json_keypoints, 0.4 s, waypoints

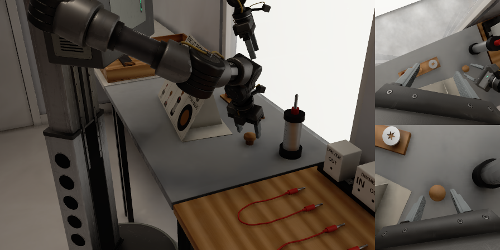R 474 147 53, 11 35 -93, 95 -31 0, 62. L 440 354 268, 34 3 -94, 9 -100 0, 84. Base. Camera 689 -1084 748, -30 83 -47, 95 32 -2
{"right": {"points": [460.5, 105.6, 165.1, 435.0, 160.2, 53.6, 512.5, 134.6, 53.3]}, "left": {"points": [399.7, 350.8, 380.8, 445.0, 302.5, 268.0, 436.0, 406.2, 267.9]}, "base": [0.0, 0.0, 0.000]}

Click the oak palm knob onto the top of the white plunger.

{"right": {"points": [464.2, 116.6, 135.9, 439.0, 171.2, 24.3, 516.5, 145.6, 24.2]}, "left": {"points": [399.8, 351.0, 380.7, 445.1, 302.6, 267.9, 436.1, 406.3, 267.9]}}
